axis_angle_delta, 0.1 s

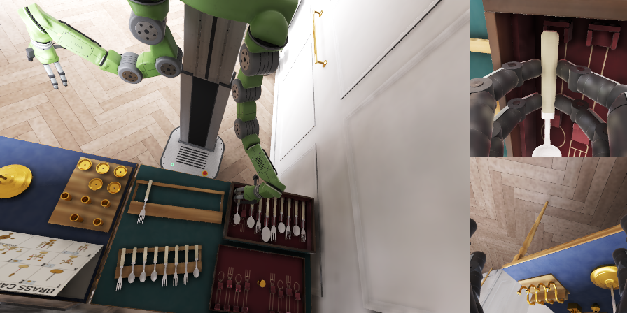R 188 -619 260, 8 -30 -95, 49 84 -23, 126, tips 18 -74 147, 18 74 147, -18 74 147, -18 -74 147. L 433 325 47, 2 -36 -93, -8 93 -36, 8, tips 19 12 146, 18 -12 146, -18 -12 146, -18 12 146. Base. Camera 767 127 1100, -46 11 -88, -20 95 22

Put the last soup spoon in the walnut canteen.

right position: 0.0 0.0 0.0
left position: 0.0 -0.1 -0.7; gripper: 0.0; thumb: 0.0 -1.1 -0.5; index: 0.0 1.6 -0.7; middle: 0.0 1.6 -0.7; ring: 0.0 -1.5 -0.6
base: 0.0 0.0 0.0
